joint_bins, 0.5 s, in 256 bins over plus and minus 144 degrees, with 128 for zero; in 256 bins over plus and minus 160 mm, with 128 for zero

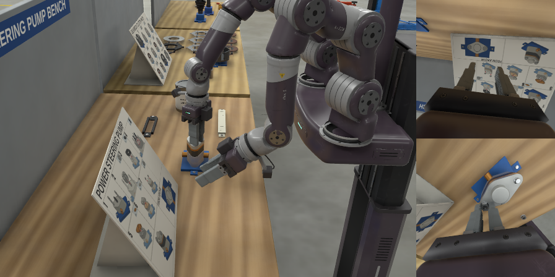R joints -24 34 25 88 1 33 -127, 446 -19 108, 0 0 -100, -50 -87 0, 17. L joints 25 9 49 124 -34 -51 -1, 413 247 148, 75 -13 -65, 17 99 0, 45. Torso joints 865. Base. Camera 394 1160 729, 1 -89 -46, -100 -3 2

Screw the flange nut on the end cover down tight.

128 129 128 127 128 129 155 0 128 128 128 128 128 128 128 123 128 128 128 128
